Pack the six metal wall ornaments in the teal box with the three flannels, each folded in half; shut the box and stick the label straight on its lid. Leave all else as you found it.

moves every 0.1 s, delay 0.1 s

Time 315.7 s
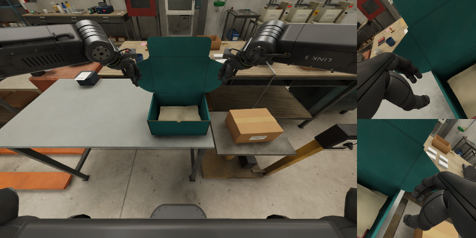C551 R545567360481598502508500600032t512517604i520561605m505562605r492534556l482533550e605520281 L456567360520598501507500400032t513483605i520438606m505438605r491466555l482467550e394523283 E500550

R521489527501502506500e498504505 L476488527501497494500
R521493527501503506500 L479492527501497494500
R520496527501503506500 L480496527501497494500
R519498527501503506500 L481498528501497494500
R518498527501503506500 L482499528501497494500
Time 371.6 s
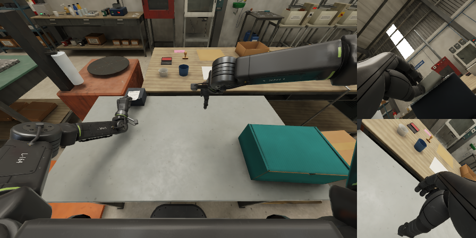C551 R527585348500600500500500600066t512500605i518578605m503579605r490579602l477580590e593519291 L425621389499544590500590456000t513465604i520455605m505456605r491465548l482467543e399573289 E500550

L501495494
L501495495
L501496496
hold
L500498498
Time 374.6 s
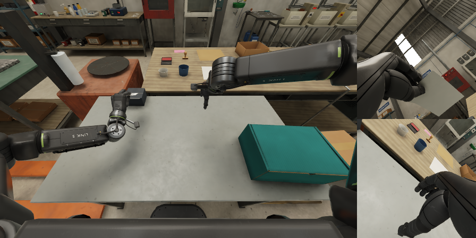C551 R527585348500600500500500600066t512500605i518578605m503579605r490579602l477580590e593519292 L440590363499534594500594466000t513465604i519455605m505456605r491464547l482466543e384567275 E500550

L532486476502500500500e505524497
L532486476e507525498
L532486476e509526499
L532487476e511528499
L532487476e513529499
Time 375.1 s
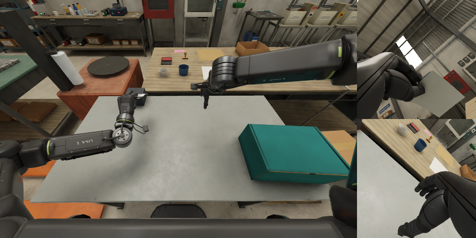C551 R527585348500600500500500600066t512500605i518578605m503579605r490579602l477580590e593519292 L451585355498533594500595467000t513465604i519455605m505456605r491464547l482466543e386574274 E500550

L530488478502500500500e514529500
L526489480e514527500
L520491484e512522499
L514493488e509517499
Le506510499
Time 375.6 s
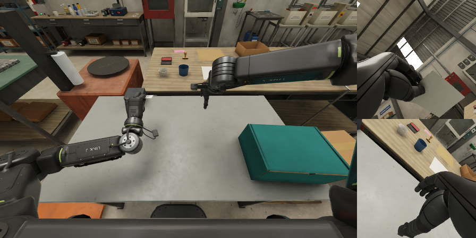C551 R527585348500600500500500600066t512500605i518578605m503579605r490579602l477580590e593519292 L463581347498531595500595469000t513465604i519455605m505456605r491464547l482466543e391586274 E500550

L504498496
hold
hold
hold
hold
B499497500
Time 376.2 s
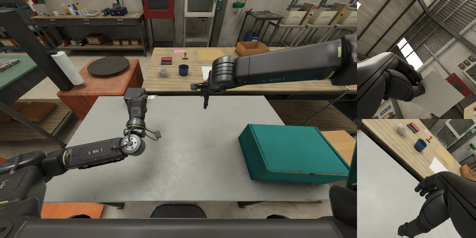C551 R527585348500600500500500600066t512500605i518578605m503579605r490579602l477580590e593519292 L464580346498531595500595469000t513465604i519455605m505456605r491464547l482466543e392587274 E500550

B496491500
B493483500
B491476500
B489470501
B486464501
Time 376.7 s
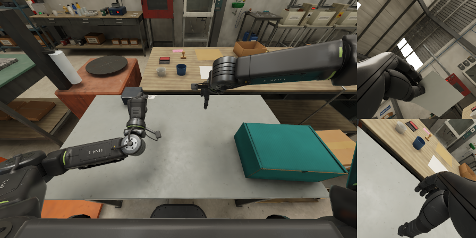C551 R528585348500600500500500600066t512500605i518578605m503579605r490579602l477580590e594519291 L465580346499531595500595469000t513465604i519455605m505456605r491464547l482466543e393587274 E500550

B483458501
B481452500
B479447500
B477443501
B476439501
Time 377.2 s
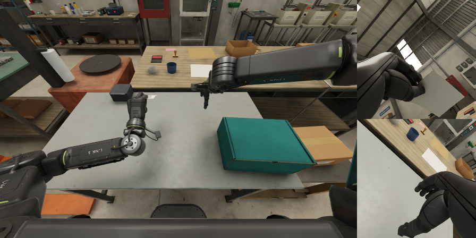C551 R527585348500600500500500600066t512500605i518578605m503579605r490579602l477580590e590519293 L465580346499531595501595469000t513465604i519455605m505456605r491464547l482466543e390587275 E500550

B475436501
B474433501
B473431501
B472429501
B472428501
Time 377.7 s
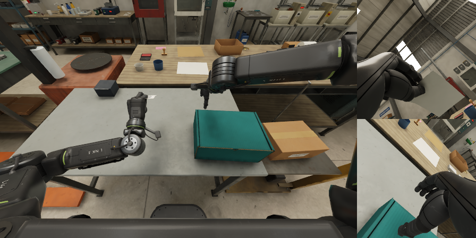C551 R527585348500600500500500600066t512500605i518578605m503579605r490579602l477580590e589519293 L464580346499531595500595469000t513465604i519455605m505456605r491464547l482466543e389587275 E500550

B472428501
B472429501
B472431501
B474433501
B475435501
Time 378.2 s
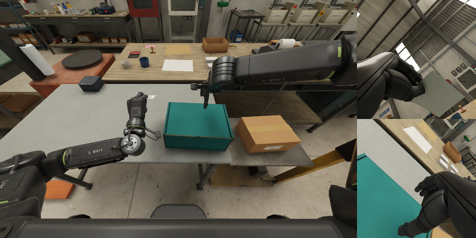C551 R527585349500600500500500600066t512500605i518578605m503579605r490579602l477580590e592519292 L464580346498531595500595469000t513465604i519455605m505456605r491464547l482466543e392587274 E500550

B476438501
B477443500
B479448500
B481452501
B484457501
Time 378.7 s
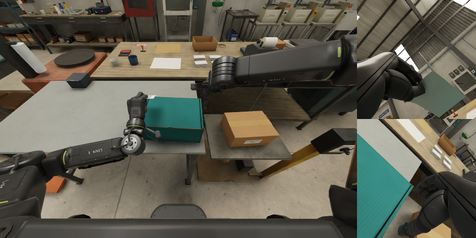C551 R527585349500600500500500600066t512500605i518578605m503579605r490579602l477580590e589519293 L464580346498531595500595469000t513465604i519455605m505456605r491464547l482466543e389587275 E500550

B486464501
B488470500
B490477500
B494483500
B497491500
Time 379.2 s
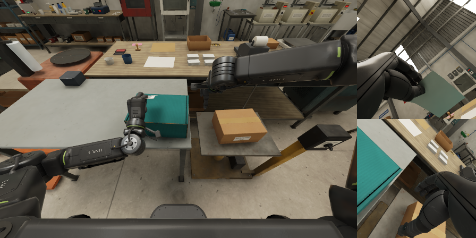C551 R527585349500600500500500600066t512500605i518578605m503579605r490579602l477580590e592519292 L464580346498531595500595469000t513465604i519455605m505456605r491464547l482466543e391587274 E500550

hold
hold
hold
hold
hold
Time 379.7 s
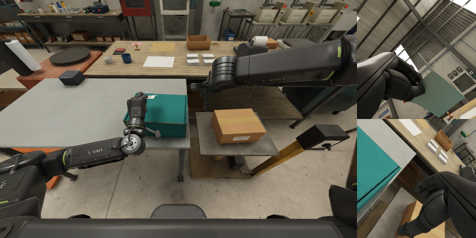C551 R527585348500600500500500600066t512500605i518578605m503579605r490579602l477580590e593519292 L464580346499531595501595469000t513465604i519455605m505456605r491464547l482466543e393587274 E500550

hold
hold
hold
R497499501500499500500t500501500i500497500m500498500r500499500l500499501 L500500500
R493499503501498500500t500507500i500491500m500493500r500493500l500494502 L502501501500501501500e502505498
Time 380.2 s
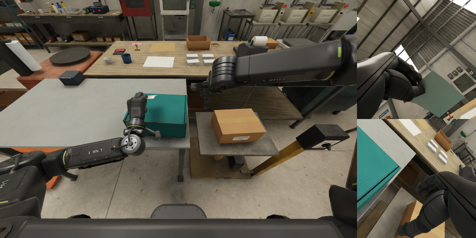C551 R527585349500600500500500600066t512500605i518578605m503579605r490579602l477580590e593519292 L464580346498531595500595469000t513465604i519455605m505456605r491464547l482466543e392587274 E500550

R486499506501497500500t500511500i500487500m500488500r500488500l500489502 L504502503e504508498
R479500510502495500500t500511500i500487500m500488500r500488500l500488501 L506504505500502502500e505510498
R472500515502494500500t500511500i500487500m500488500r500488500l500488500 L507505507500502503500e506509499
R466500518503492501500t500510500i500489500m500488500r500488500l500490500 L508507509501503503500e507509500
R463499520503492501500t500510500i500496500m500495500r500495500l500496500 L509507510501503503500e508510500
